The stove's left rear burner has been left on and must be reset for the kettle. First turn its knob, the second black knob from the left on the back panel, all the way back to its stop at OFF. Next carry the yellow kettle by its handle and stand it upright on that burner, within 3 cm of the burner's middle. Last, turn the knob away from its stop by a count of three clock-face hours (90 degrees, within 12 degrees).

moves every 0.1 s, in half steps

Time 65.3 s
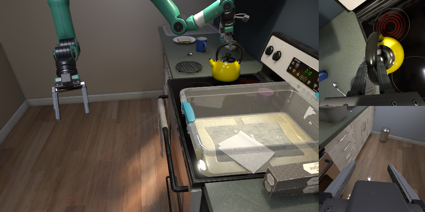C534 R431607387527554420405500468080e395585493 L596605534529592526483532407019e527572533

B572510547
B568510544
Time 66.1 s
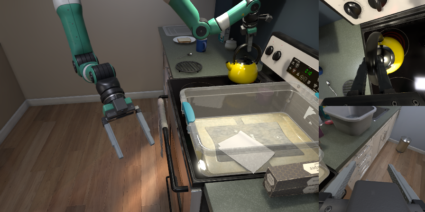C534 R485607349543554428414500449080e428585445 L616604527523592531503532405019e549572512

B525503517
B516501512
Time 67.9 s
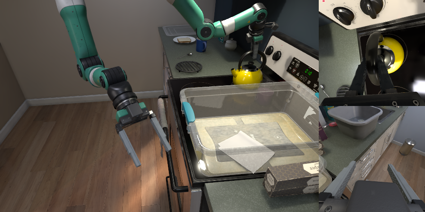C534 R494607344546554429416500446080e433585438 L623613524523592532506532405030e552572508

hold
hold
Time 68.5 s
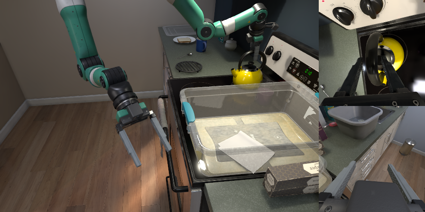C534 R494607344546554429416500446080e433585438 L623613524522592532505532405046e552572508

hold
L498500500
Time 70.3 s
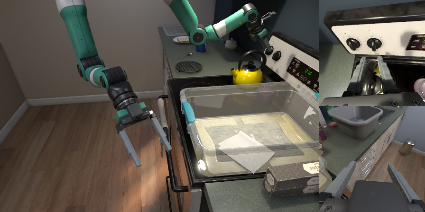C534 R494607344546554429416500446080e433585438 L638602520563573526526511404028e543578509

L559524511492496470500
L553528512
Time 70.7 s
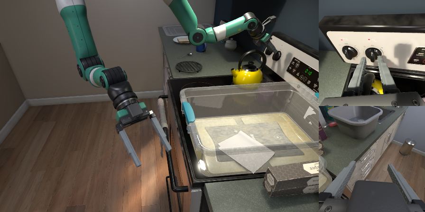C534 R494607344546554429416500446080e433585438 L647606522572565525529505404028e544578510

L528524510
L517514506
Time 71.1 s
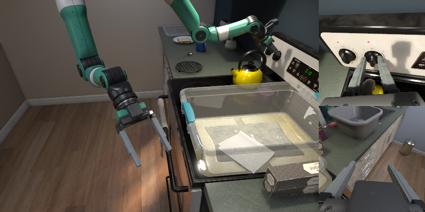C534 R494607344546554429416500446080e433585438 L651609523572565524529505404028e546576510

L500502500500500500472
L500500500
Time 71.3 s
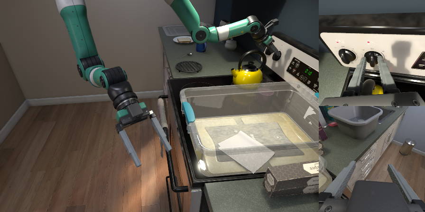C534 R494607344546554429416500446080e433585438 L651609523572565524528505404028e547576510

hold
hold
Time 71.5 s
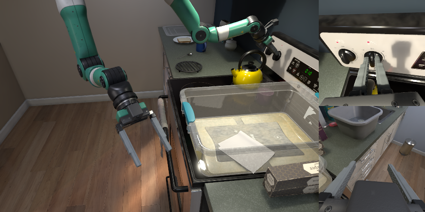C534 R494607344546554429416500446080e433585438 L651609523572565524528505404014e546576510

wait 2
L500500500512504501500
L500500498526508502500
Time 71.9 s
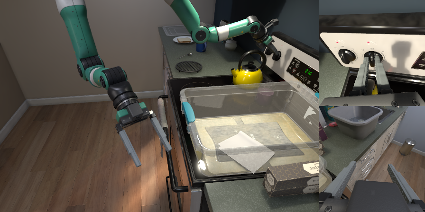C534 R494607344546554429416500446080e433585438 L651609523572565525528505404014e546576510

L501500496540514505500
L501502494546516506500
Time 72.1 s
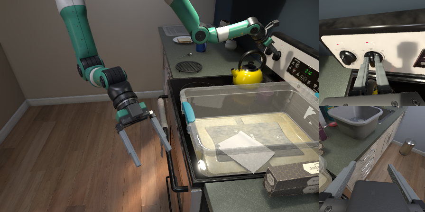C534 R494607344546554429416500446080e433585438 L651609523573562529526514404014e546577509

L499502494548518506500
L499502494550518507500
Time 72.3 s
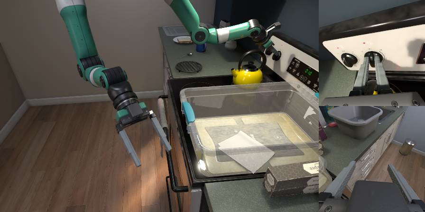C534 R494607344546554429416500446080e433585438 L651609522573560533522526406013e546577508

L499504494549520509500
L499504494549518509500
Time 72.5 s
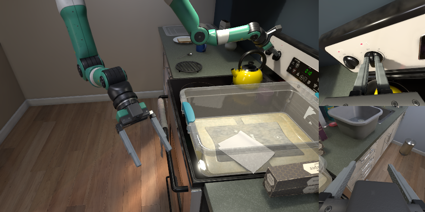C534 R494607344546554429416500446080e433585438 L651609522574557537518536408013e545577507

L499504494549518511500
L499506494549518511500
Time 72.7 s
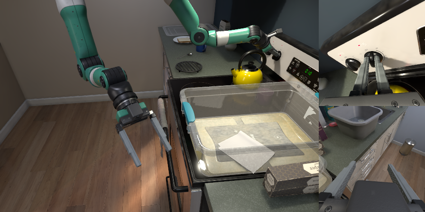C534 R494607344546554429416500446080e433585438 L651610522575552542512551415013e545577505

L499506496549518511500
L499506496549518511500
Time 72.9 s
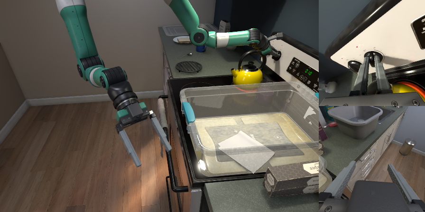C534 R494607344546554429416500446080e433585438 L651610521575548545507562422013e545577504

L499506496549518511500
L499506496548518513500
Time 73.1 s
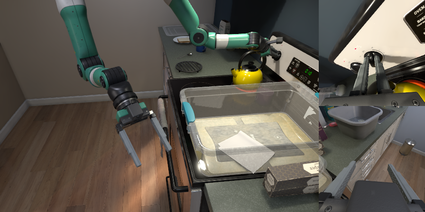C534 R494607344546554429416500446080e433585438 L651610521576543548502572431013e545577503

L499508496548516513500
L498508498550516513500
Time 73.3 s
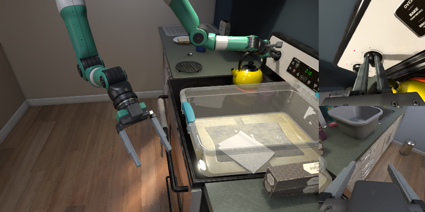C534 R494607344546554429416500446080e433585438 L651610521577540549499578438013e544577503

L500508498550514513500
L500508498550514513500
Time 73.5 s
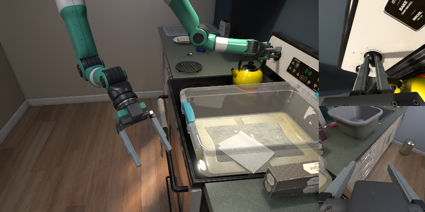C534 R494607344546554429416500446080e433585438 L651611520579534552494588452013e544577502

L500508498548514515500
L500508500548514515500
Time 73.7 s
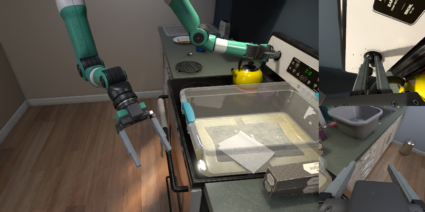C534 R494607344546554429416500446080e433585438 L651611520580529553490593465013e545576501

L500508500548512515500
L500508500550512515500
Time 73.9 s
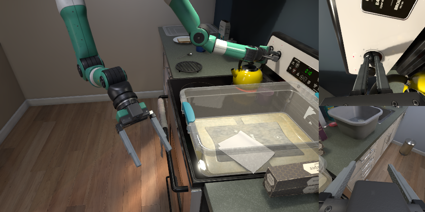C534 R494607344546554429416500446080e433585438 L651611520581525554486596477013e545576501

L500508500546510514500
L500508502542508513500
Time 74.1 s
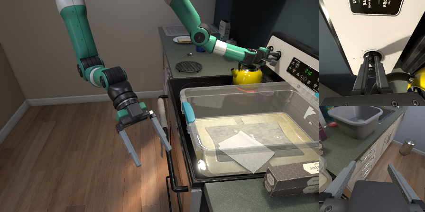C534 R494607344546554429416500446080e433585438 L650612520582520554483598491013e546576501

L500506502528506510500
hold
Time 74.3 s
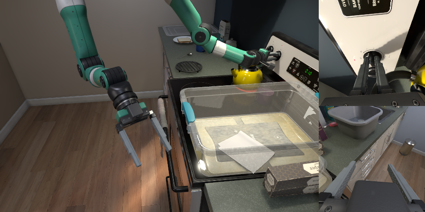C534 R494607344546554429416500446080e433585438 L650612520583516553480598501013e547575500

hold
hold
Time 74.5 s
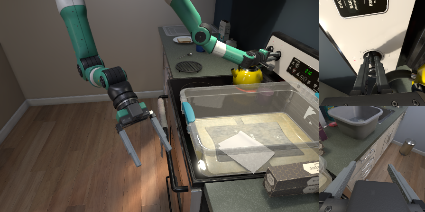C534 R494607344546554429416500446080e433585438 L650612520583516553480598503013e547575500

hold
L502502502502498502515
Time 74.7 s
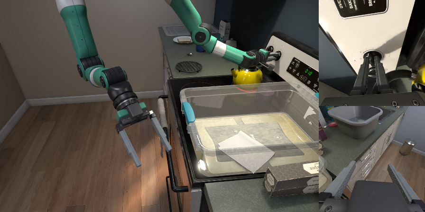C534 R494607344546554429416500446080e433585438 L650612520583516553480598503013e547575500

hold
hold
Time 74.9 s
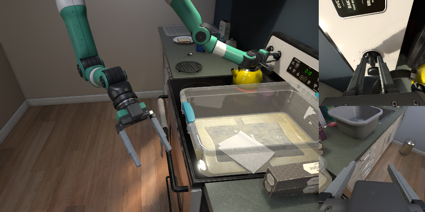C534 R494607344546554429416500446080e433585438 L650613520583516554479598504028e547575500

hold
L489496494
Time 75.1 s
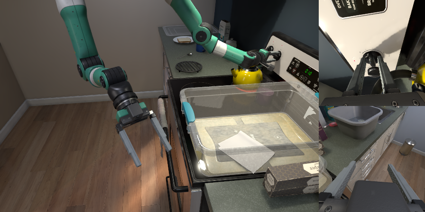C534 R494607344546554429416500446080e433585438 L651613520583516554479598504028e548574500

L469488481
L448472466500500502516
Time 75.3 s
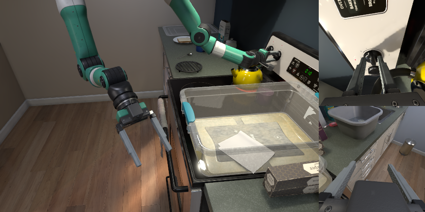C534 R494607344546554429416500446080e434585438 L648612518583516554478598504035e546576500

L436452457
L437438460500500500538
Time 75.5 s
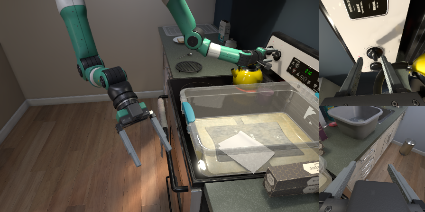C534 R494607344546554429416500446080e434585438 L643608515583517554478597503051e539580500

L450434468
L465446480
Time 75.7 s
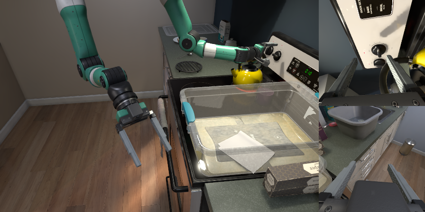C534 R494607344546554429416500446080e434585438 L639603512583517554478597503079e533582501

L482464490
hold
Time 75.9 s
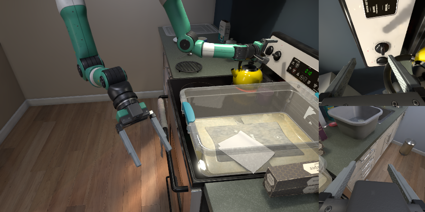C534 R494607344546554429416500446080e434585438 L638600511583517554478598503080e531583501

hold
hold
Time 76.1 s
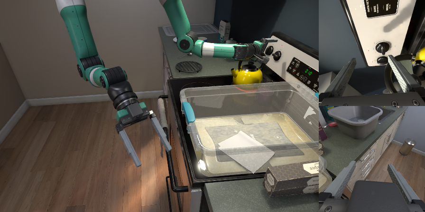C534 R494607344546554429416500446080e433585438 L638600511583517554478598503080e531583501

hold
hold
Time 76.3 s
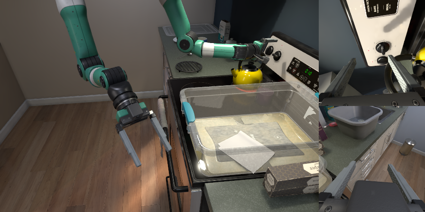C534 R494607344546554429416500446080e433585438 L638600511583516554478598504080e531583501

hold
hold
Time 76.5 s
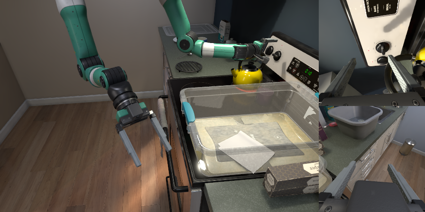C534 R494607344546554429416500446080e433585438 L638600511583516554478598504080e531583501

hold
hold
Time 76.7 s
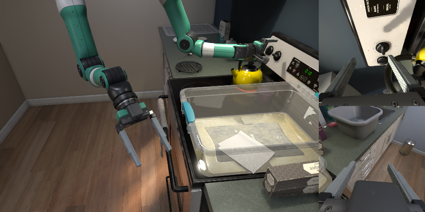C534 R494607344546554429416500446080e433585438 L638600511583516554478598504080e531583501

done
